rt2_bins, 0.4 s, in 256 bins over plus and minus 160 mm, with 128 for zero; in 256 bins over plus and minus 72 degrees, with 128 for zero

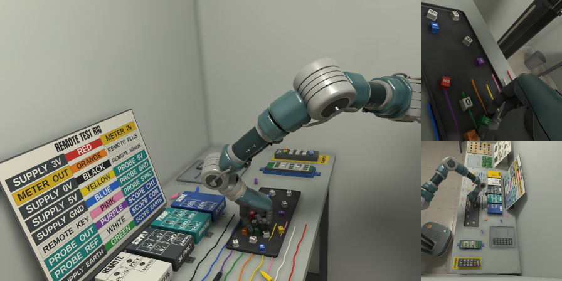R 367 -441 25, 0 -1 -100, -80 59 0, 11, tips 15 28 124, 15 65 125, 6 43 74, -10 40 66, -22 39 60. Base. Camera 1039 26 561, -70 -64 -32, -64 76 -10

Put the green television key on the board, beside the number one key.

0 128 128 127 128 128 128 231 128 130 128 128 127 128 128 128 128 128 128 128 128 128 128 128 128 128
